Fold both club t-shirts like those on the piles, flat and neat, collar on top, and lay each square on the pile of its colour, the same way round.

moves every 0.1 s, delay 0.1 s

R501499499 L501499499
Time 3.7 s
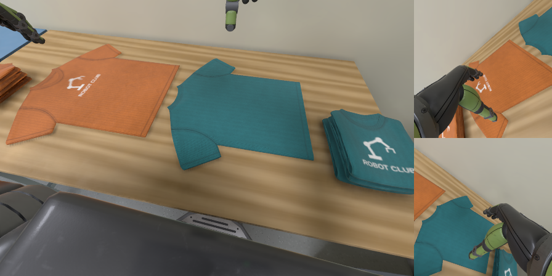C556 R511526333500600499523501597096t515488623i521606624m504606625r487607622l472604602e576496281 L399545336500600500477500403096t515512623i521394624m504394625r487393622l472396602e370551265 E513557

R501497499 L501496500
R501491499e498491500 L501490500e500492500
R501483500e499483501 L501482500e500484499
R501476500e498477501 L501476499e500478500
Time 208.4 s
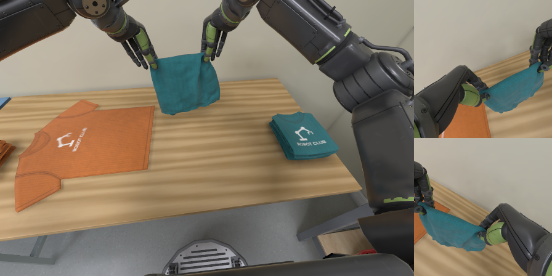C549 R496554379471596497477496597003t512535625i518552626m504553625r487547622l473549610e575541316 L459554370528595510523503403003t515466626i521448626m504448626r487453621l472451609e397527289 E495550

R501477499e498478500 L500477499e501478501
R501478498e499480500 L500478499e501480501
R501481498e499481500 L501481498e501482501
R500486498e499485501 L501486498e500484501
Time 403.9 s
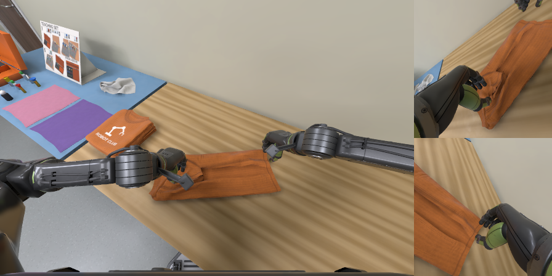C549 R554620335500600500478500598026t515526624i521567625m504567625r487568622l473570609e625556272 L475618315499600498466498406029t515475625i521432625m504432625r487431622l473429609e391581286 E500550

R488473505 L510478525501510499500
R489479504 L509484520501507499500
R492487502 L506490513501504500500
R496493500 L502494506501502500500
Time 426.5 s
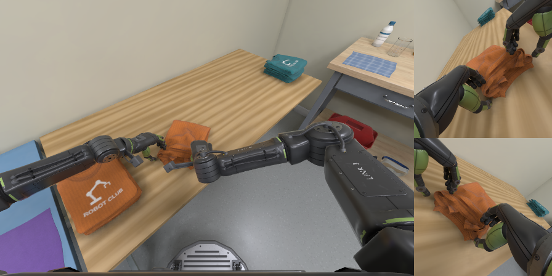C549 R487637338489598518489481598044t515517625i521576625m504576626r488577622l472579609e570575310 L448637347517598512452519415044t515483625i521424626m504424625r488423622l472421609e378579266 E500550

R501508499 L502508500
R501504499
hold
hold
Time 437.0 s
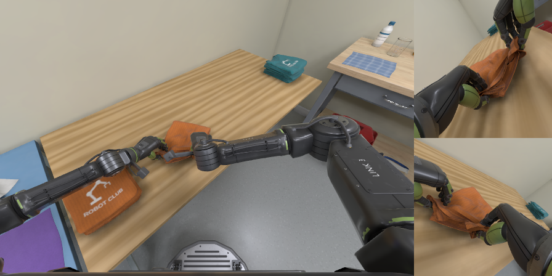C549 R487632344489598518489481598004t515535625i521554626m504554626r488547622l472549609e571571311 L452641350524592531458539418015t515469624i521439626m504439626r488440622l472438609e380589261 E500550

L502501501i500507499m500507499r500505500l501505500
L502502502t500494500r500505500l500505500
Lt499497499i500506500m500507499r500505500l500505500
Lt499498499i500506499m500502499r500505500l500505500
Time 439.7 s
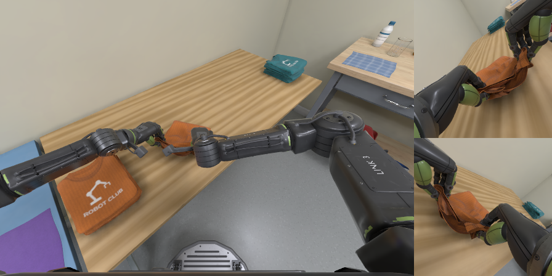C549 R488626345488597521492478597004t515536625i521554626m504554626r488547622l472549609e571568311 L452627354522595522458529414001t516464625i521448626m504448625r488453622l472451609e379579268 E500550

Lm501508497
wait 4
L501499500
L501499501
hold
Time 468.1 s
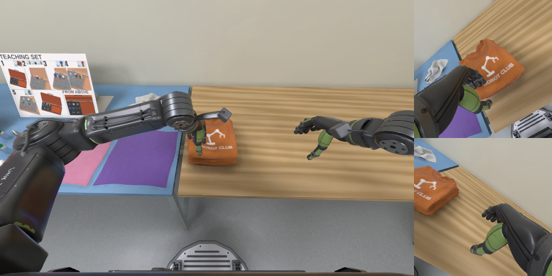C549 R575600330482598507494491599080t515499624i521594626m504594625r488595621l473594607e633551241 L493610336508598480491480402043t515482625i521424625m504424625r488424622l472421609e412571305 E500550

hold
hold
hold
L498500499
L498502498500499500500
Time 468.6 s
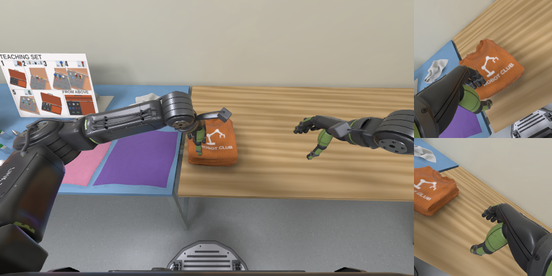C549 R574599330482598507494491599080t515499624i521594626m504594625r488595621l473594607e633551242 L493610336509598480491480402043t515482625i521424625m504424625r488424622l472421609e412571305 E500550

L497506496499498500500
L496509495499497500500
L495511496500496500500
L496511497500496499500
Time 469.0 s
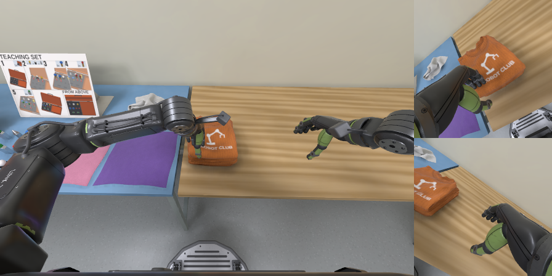C549 R574599330482598507494491599080t515499624i521594626m504594625r488595621l473594607e633551242 L492613334509597479495479402043t515482625i521424625m504424625r488424622l472421609e412572305 E500550

L497513498
L497514499500499500500
L497512502
L498508504
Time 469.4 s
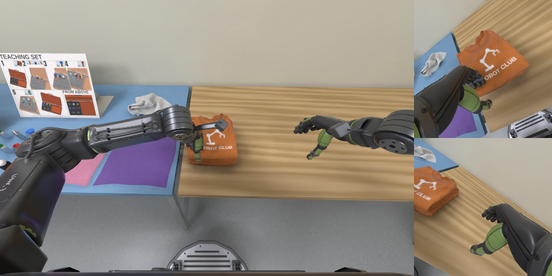C549 R575599330482598507494491599080t515499624i521594626m504594625r488595621l473594607e633551242 L491619334510597479498479402043t515482625i521424625m504424625r488424622l472421609e411576303 E500550

L499505509
L499502513
R499499499 L499500514r500499500e503495503
L499499513
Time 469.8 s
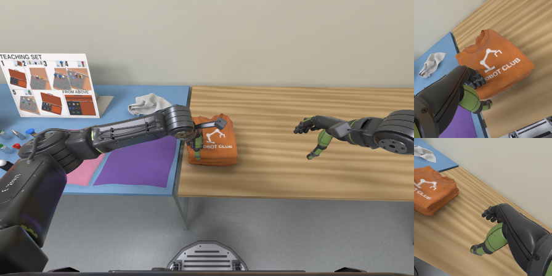C549 R575599330482598507494491599080t515499624i521594626m504594625r488595621l473594607e633551242 L491621339510597479497479402043t515482625i521424625m504424625r488424622l472421609e411577303 E500550

L499499512m500499500
L499500510
L498499508
L498499505
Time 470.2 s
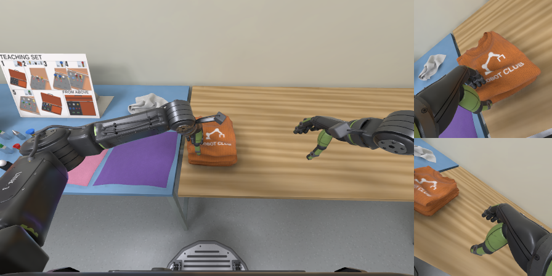C549 R574600330482598507494491599080t515499624i521594626m504594625r488595621l473594607e633551242 L491622344510597479498479402043t515483625i521424625m504424625r488423622l472421609e412575304 E500550

hold
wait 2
L500499498m499498500
L500499497
L499499494
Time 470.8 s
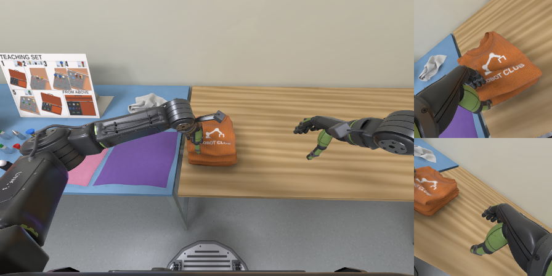C549 R575600330482598507494491599080t515499624i521594626m504594625r488595621l473594607e633551242 L490622345510597479498479402044t515483625i521424625m504424625r488423622l472421609e413575304 E500550

L499499492
L500499491
L500499490m501501500
L499500490
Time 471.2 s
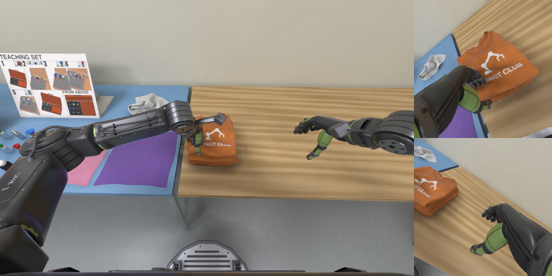C549 R575600330482598507494491599080t515499624i521594626m504594625r488595621l473594607e633551242 L491622342510597479498479402044t515483625i521424625m503422625r488423622l472421609e412576304 E500550

L499500490
L500499490
L500499490
L500499490
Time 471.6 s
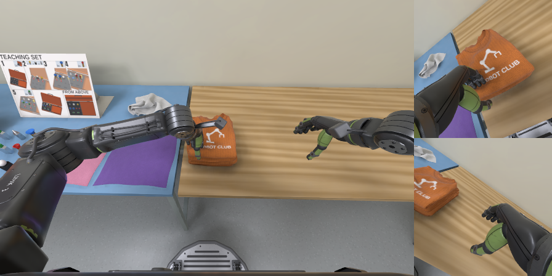C549 R575600330482598507494491599080t515499624i521594626m504594625r488595621l473594607e633551242 L491622338510597479498479402044t515483625i521424625m504423625r488423622l472421609e411576303 E500550

L499499491
L499499493
L499499495
L499496497r500501500
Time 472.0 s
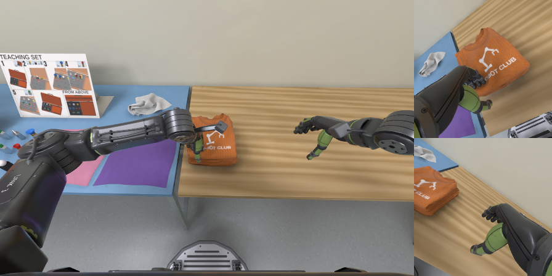C549 R575600330482598507494491599080t515499624i521594626m504594625r488595621l473594607e633551242 L491622335510597479498479402044t515483625i521424625m504423625r488423622l472421609e411577303 E500550

L499493498
L499487499
L499483499
L499481500e501488505
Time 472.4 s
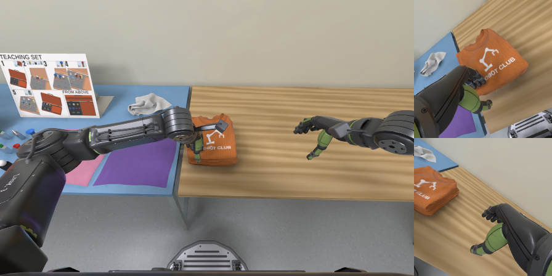C549 R575600330482598507494491599080t515499624i521594626m504594625r488595621l473594607e633551242 L491619334510597479498479402044t515483625i521424625m504423625r488423622l472421609e411576303 E500550

L499483500
L499486500
L499490500
L499494500
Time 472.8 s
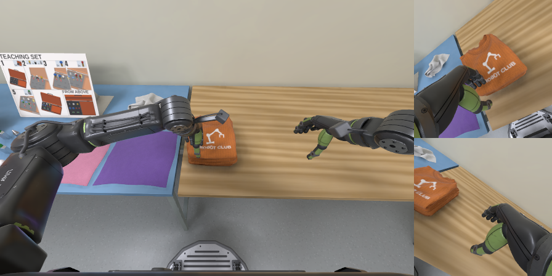C549 R575599330482598507494491599080t515499624i521594626m504594625r488595621l473594607e633551242 L491612335510597479498479402044t515483625i521424625m504423625r488423622l472421609e411572305 E500550

hold
hold
hold
Lt505498500i500496500m500499500
Lt530483498i501480499m500487503r500495501l500499500
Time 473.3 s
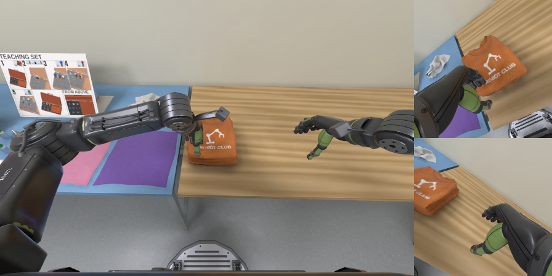C549 R575599330482598507494491599080t515499624i521594626m504594625r488595621l473594607e633551242 L491610335510597479498479402044t515483625i521424625m504423625r488423622l472421609e411571305 E500550

Lt550461485i503459492m500461501r498476500l497491499
Lt548442468i505442476m500440488r497456493l494481495
Lt520434456i505454474m500441476r496444480l490467485
Lt490446462i503475481m500463478r497457478l491467480
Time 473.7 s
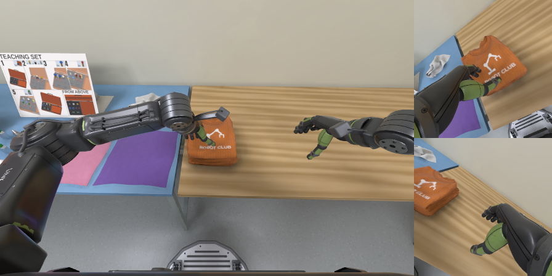C549 R575599330482598507494491599080t515499624i521594626m504594625r488595621l473594607e633551242 L491611335510597479498479402050t570438605i525373612m504374622r485390620l468408606e411571305 E500550

Lt486471478i501492492m500484487r498481487l495480486
Lt487489493i500496496m500494494r499492492l498491492
Lt495497499r499496495l499495494
L499499500501500500500
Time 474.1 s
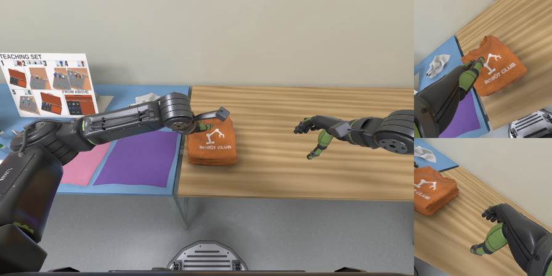C549 R575599330482598507494491599080t515499624i521594626m504594625r488595621l473594607e633551242 L491610335510597479498479402030t558397575i527357597m504348603r483358601l461381589e411571305 E500550

L500500500503500500500
L503501502505501501500r500499499l500499499
L505502504509501501500t501500500
L507503506512501501500
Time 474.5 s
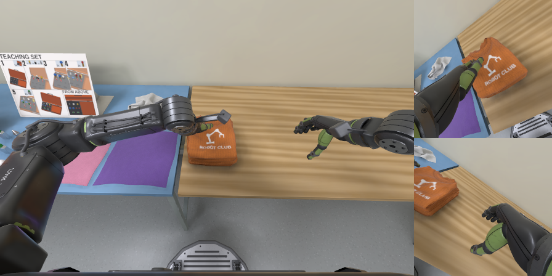C549 R575599330482598507494491599080t515499624i521594626m504594625r488595621l473594607e633551242 L492611336509598484497485401030t556396575i526356597m504347602r482355597l460377585e412571305 E500550

L508506506513501501500
L509507507514501502500
L510508508514501502500t498499500
L511509509514502501500
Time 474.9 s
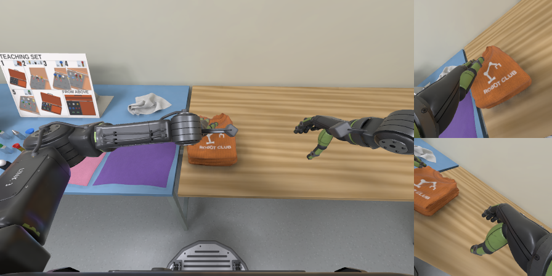C549 R575599330482598507494491599080t515499624i521594626m504594625r488595621l473594607e633551242 L496614340506600504496504400030t558397575i526356597m504347602r482355597l460377585e415573306 E500550

L511510510515501501500
L512511511515501501500t501500500
L515511513514501500500e515508502
L516513514514501500500e516509501
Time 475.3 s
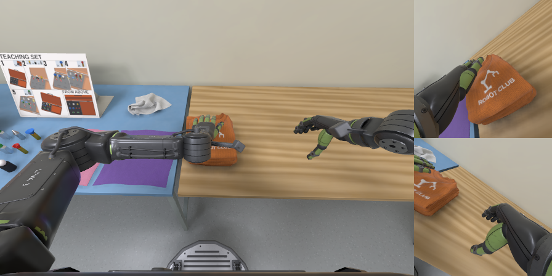C549 R574599330482598507494491599080t515499624i521594626m504594625r488595621l473594607e633551242 L501619346504597525493525403030t557396574i526356597m504347602r482355597l460377585e420578306 E500550

L515516513515501500500t499500500e515513499
L512518509514501500500t498499500e514515497
L507520505511501499500e510515496
L503518502508501499500t499500500
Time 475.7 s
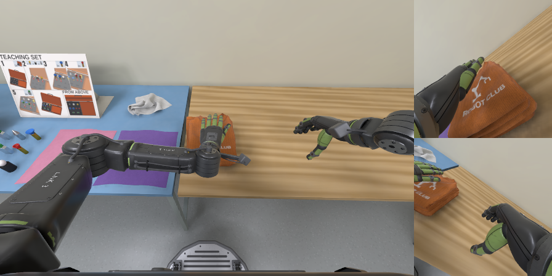C549 R574600330482598507494491599080t515499624i521594626m504594625r488595621l473594607e633551242 L507626352504590544491544411030t557397574i526356597m504347602r482355597l460377585e426583306 E500550

L500516499
L499509499
Lt500499500
hold
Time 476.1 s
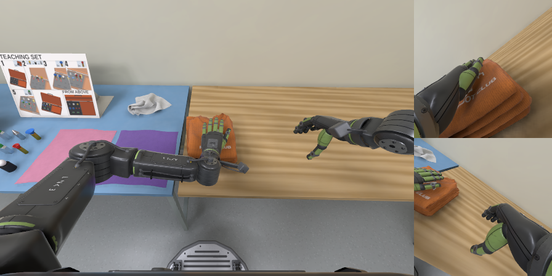C549 R574599330482598507494491599080t515499624i521594626m504594625r488595621l473594607e633551242 L508632353505587548491549413030t556397574i526356597m504347602r482355597l460377585e428587304 E500550

hold
L499500499
L499503499
L499507499
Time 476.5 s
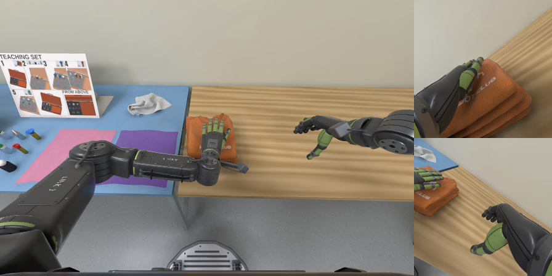C549 R574599330482598507494491599080t515499624i521594626m504594625r488595621l473594607e633551242 L508632353505587548491549413029t556396574i526356597m504347602r482355597l460377585e428587304 E500550

L499510499
L499512499
L499512499
L499512499e504503499
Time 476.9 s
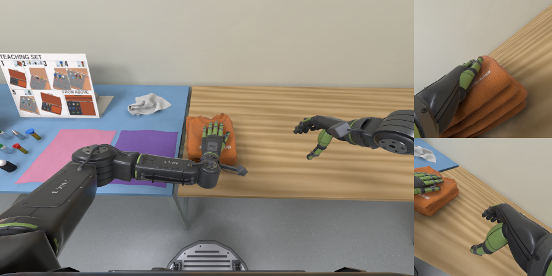C549 R574599330482598507494491599080t515499624i521594626m504594625r488595621l473594607e633551242 L508637353505588548491548413029t556396574i526356597m504347602r482355597l460377585e428589303 E500550

L500511498
L500508499
L499505499
L499502499
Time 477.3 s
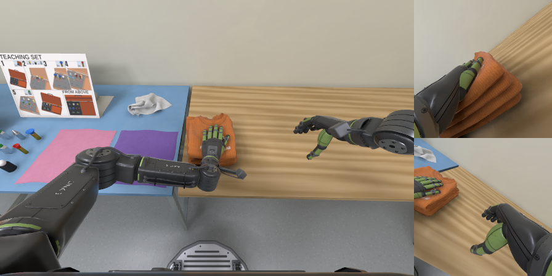C549 R574600330482598507494491599080t515499624i521594626m504594625r488595621l473594607e633551242 L508642353505587548491549413029t556396574i526356597m504347602r482355597l460377585e429591302 E500550

hold
hold
hold
L499495499i501501500
L499489499t501501500
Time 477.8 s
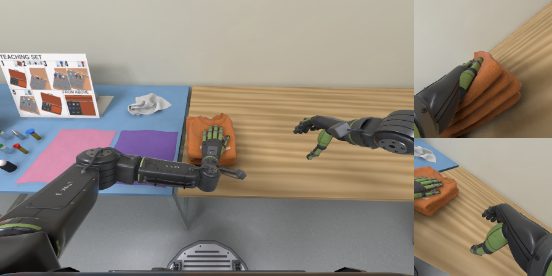C549 R574600330482598507494491599080t515499624i521594626m504594625r488595621l473594607e633551242 L508642353505587548491549413030t555396574i527356596m504347602r482355597l460377585e429591302 E500550

L499481500
L499474500t500500501
L499472499i499500500e498486507
L499473499e498486507
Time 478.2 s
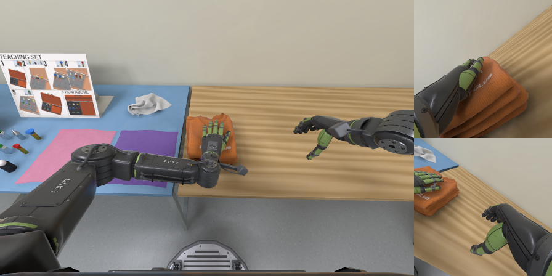C549 R574600330482598507494491599080t515499624i521594626m504594625r488595621l473594607e633551242 L508634353505587548491548413030t556397574i527357596m504347602r482355597l460377585e428589303 E500550

L499479500e499490505
L499485500
L499492499
hold
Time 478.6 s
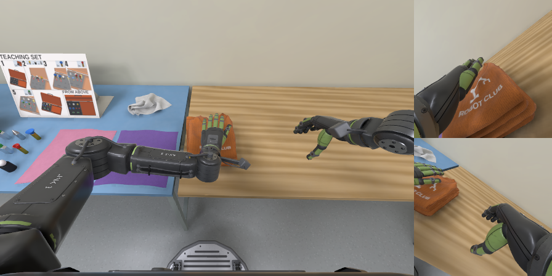C549 R574600330482598507494491599080t515499624i521594626m504594625r488595621l473594607e633551242 L508626353505588548491548413030t555396575i526357597m504347602r482355597l460377585e427584305 E500550

hold
L496499500500499500500
L493499500
L489499500500498500500
L485499500500497500500
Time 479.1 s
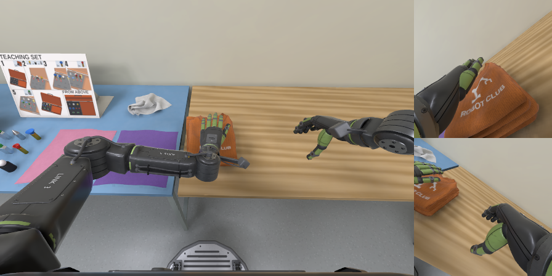C549 R574600330482598507494491599080t515499624i521594626m504594625r488595621l473594607e633551242 L507626353505588548491548413030t555396575i526357597m504347602r482355597l460377585e426584305 E500550

L481499501500496500500
L479499501500495500500e489498498
L479500501500494500500e490497498
L480501501500495500500
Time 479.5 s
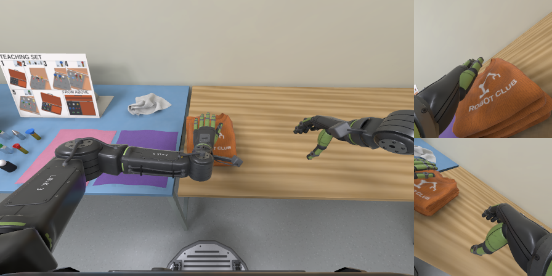C549 R574599330482598507494491599080t515499624i521594626m504594625r488595621l473594607e633551242 L499626354502588548496548412030t555396575i526357597m504347602r482355597l460377585e421584304 E500550

L481505501500497500500
L483510501500498500500
L487515500
L492518499
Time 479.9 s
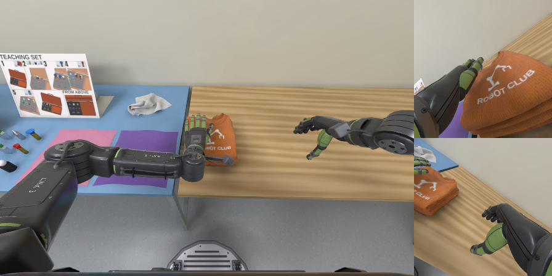C549 R574600330482598507494491599080t515499624i521594626m504594625r488595621l473594607e633551242 L491629354499588548501548412030t555396575i526357597m504347602r482355597l460377585e417585302 E500550

L497519499e501507497
L499520499e504507498
L499518499e504507498
L499515499
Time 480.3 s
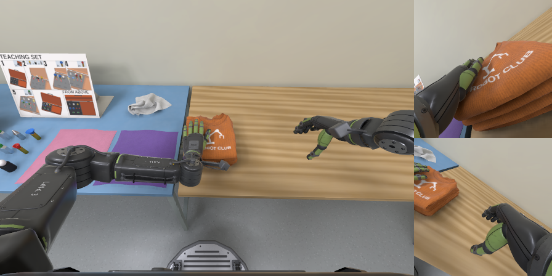C549 R575600330482598507494491599080t515499624i521594626m504594625r488595621l473594607e633551242 L490637355499588548501548412030t555396575i526357597m504347602r482355597l460377585e416588300 E500550

L500510499
L499506499
Lt500500499
L499501499
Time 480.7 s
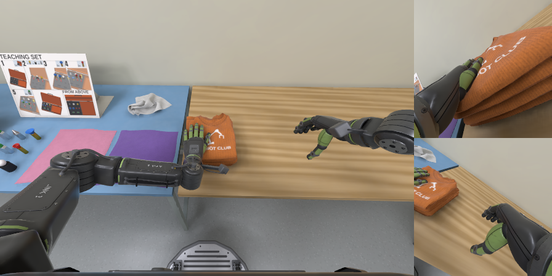C549 R575599330482598507494491599080t515499624i521594626m504594625r488595621l473594607e633551242 L490642355499588548501548412029t555396575i526357597m504347602r482355597l460377585e417590299 E500550

hold
Lt501500500
L500499499
L499496499t501500500r500501501
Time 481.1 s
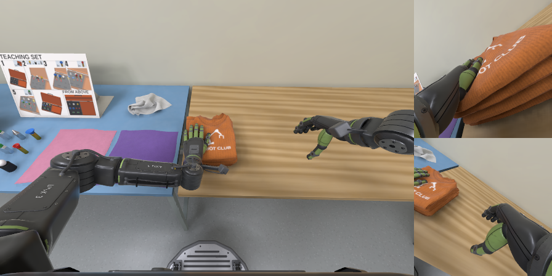C549 R575599330482598507494491599080t515499624i521594626m504594625r488595621l473594607e633551242 L489642355499588548502548412029t555396574i526357597m504347602r482355597l460377585e417590299 E500550

L499491499
L499482499
L499474500e497487506
L499468500501500500500
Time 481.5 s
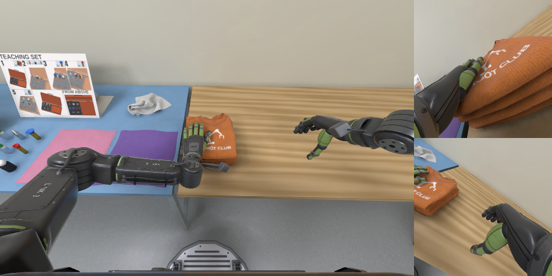C549 R574599330482598507494491599080t515499624i521594626m504594625r488595621l473594607e633551242 L490637354499588548502548412029t556396574i526357597m504347602r482356598l460377585e417589299 E500550

L498467499500500500500r500499500
L491470497498500499500
L483474495495500499500
L472479491494499499500e472482494
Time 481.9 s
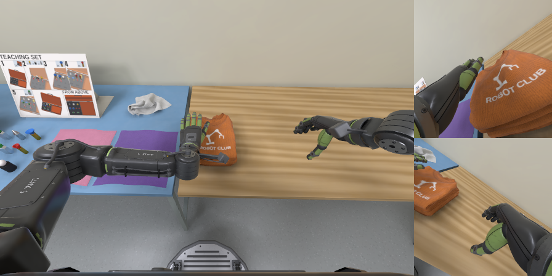C549 R574600330482598507494491599080t515499624i521594626m504594625r488595621l473594607e633551242 L487624354500589546502546411029t556396574i526357597m504347602r482355597l460377585e413583301 E500550

L463482487494499498500e464480488
L460483486493500498500e460480482
L462484487493501498500e461481478
L464485488493501497500e465480476
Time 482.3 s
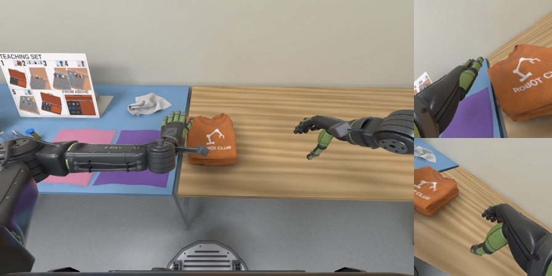C549 R575599330482598507494491599080t515499624i521594626m504594625r488595621l473594607e633551242 L473617348502593537503537407029t556396574i526357597m504347602r482355598l460377585e399575296 E500550

L465486488492501497500
L465486488492501498500
L465487488493501498500
L464487488493501497500
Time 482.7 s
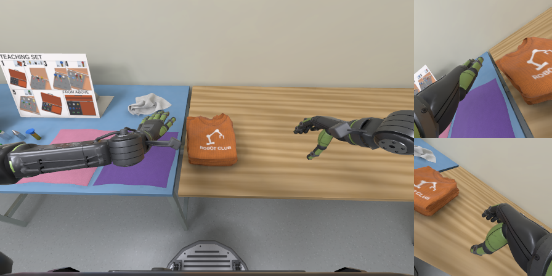C549 R575600330482598507494491599080t515499624i521594626m504594625r488595621l473594607e633551242 L458611343506596527503526404029t556396574i526357597m504347602r482355598l460377585e384566284 E500550

L464488488492501497500
L464489488493501498500
L466490488493501498500
L470492489494501498500
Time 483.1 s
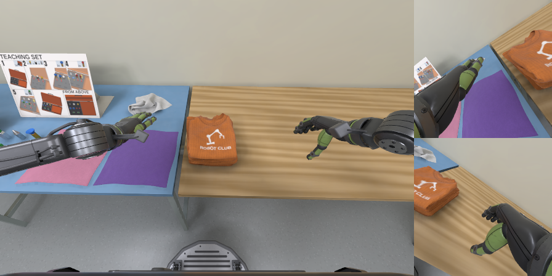C549 R575600330482598507494491599080t515499624i521594626m504594625r488595621l473594607e633551242 L443607337511598516503516401029t556396574i526357597m504347602r482355598l460377585e373559269 E500550

L475494491495501498500
L483496494496500499500
L489497496
L495499498499500500500
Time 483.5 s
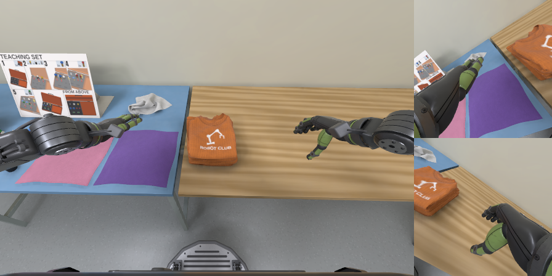C549 R575600330482598507494491599080t515499624i521594626m504594625r488595621l473594607e634551242 L434605334514599509503509400029t556396574i526357597m504347602r482355598l460377585e368555257 E500550

hold
hold
hold
hold
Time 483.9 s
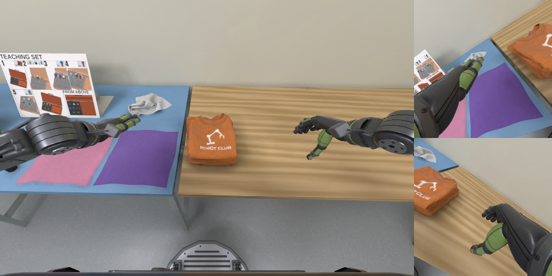C549 R575600330482598507494491599080t515499624i521594626m504594625r488595621l473594607e633551242 L433605333514599509502509400029t556396574i526357597m504347602r482355598l460377585e368555256 E500550

hold
hold
hold
hold
